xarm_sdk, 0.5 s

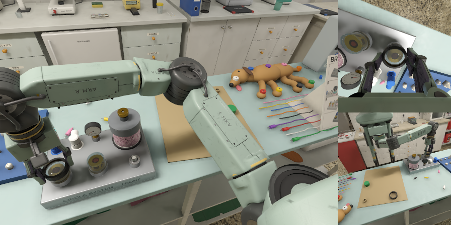R 511 449 102, 0 0 -100, -35 94 0, 59. Base. Camera 192 255 558, 68 -24 -69, -28 -96 5
arm.set_servo_cartesian([510.9, 449.1, 102.2, 179.9, 0.0, -159.6])
arm.set_gripper_position(417)
base.move(0.0, 0.0, 0.0)

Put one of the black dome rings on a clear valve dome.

arm.set_servo_cartesian([511.0, 449.2, 90.4, 179.8, 0.0, -159.6])
arm.set_gripper_position(366)
